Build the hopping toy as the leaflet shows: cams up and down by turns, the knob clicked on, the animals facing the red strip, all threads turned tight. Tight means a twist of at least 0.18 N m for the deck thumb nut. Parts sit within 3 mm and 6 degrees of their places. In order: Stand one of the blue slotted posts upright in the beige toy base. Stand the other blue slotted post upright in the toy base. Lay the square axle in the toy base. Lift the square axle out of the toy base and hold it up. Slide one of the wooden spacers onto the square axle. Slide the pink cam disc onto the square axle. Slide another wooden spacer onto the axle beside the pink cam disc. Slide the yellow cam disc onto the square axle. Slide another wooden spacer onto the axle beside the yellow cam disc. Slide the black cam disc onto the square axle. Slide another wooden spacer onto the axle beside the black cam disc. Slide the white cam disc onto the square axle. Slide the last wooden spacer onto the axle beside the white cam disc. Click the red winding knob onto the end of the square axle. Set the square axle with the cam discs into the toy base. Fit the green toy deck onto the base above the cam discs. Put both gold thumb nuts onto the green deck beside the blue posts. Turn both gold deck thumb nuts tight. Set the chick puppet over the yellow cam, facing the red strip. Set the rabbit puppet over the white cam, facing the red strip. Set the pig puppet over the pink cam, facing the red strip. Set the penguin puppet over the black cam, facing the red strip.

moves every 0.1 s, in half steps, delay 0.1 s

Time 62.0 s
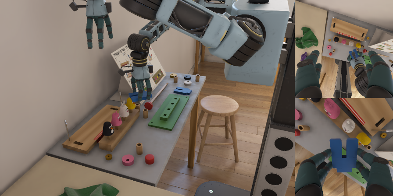C528 R488618486501600500466500594053t519466630i519535631m481535631r481466631e541538531 L455554468500600500512500599111t519566631i519434631m481434631r481566631e497512400

B531451475
B528457477
B523465481
B516475486
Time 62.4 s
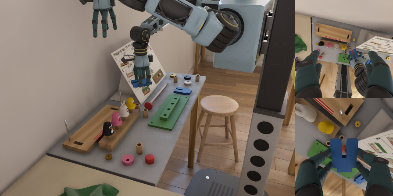C528 R488618518500600500473500596053t519466630i519535631m481535631r481466631e544538560 L454554502500600499519501598111t519566631i519434631m481434631r481566631e491512432

B509486493
hold
hold
hold
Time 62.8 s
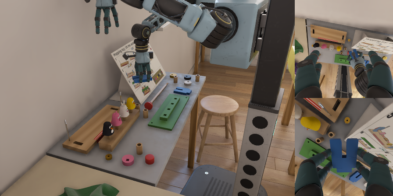C528 R489618526500600500475500597053t519466630i519535631m481535631r481466631e546538570 L455553511500600500521500598111t519566631i519434631m481434631r481566631e489512443

hold
hold
hold
hold
